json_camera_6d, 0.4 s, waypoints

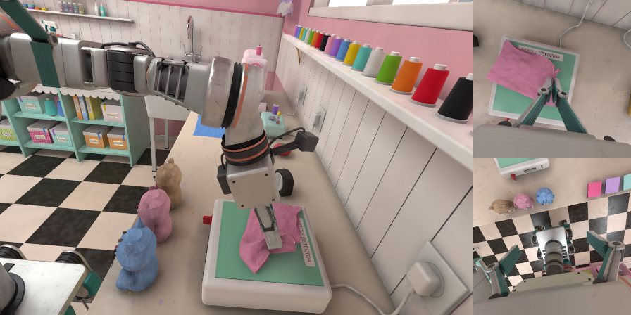R -263 -61 283, -9 85 52, -3 52 -85, 144. L 65 141 431, 28 82 50, -2 52 -85, 3. Camera 1296, 9 -85 -52
{"right": {"position": [-0.263, -0.061, 0.283], "rotation": [0.995, 0.094, 0.028, -0.025, 0.518, -0.855], "gripper": 0.144}, "left": {"position": [0.065, 0.141, 0.431], "rotation": [0.961, -0.222, -0.164, -0.025, 0.522, -0.853], "gripper": 0.003}}

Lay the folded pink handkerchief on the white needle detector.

{"right": {"position": [-0.263, -0.061, 0.283], "rotation": [0.995, 0.095, 0.028, -0.025, 0.519, -0.855], "gripper": 0.144}, "left": {"position": [0.063, 0.167, 0.436], "rotation": [0.959, -0.228, -0.167, -0.026, 0.518, -0.855], "gripper": 0.004}}
